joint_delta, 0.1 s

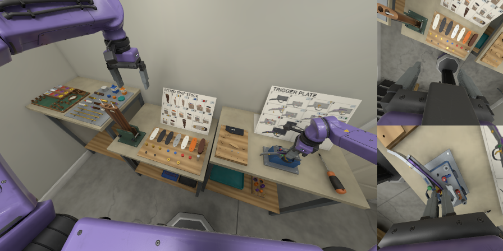R joints 139 72 22 98 78 81 -65, 465 -463 961, 0 0 -100, 84 -54 0, 13. L joints 151 25 28 76 0 -106 52, 545 263 1257, 0 0 -100, 0 -100 0, 94. Torso joints 818. Base. Camera 127 7 1530, 64 6 -77, 9 -100 0

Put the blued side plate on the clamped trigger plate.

R498475516495517513493500 L499500500499500500499500 B500500500
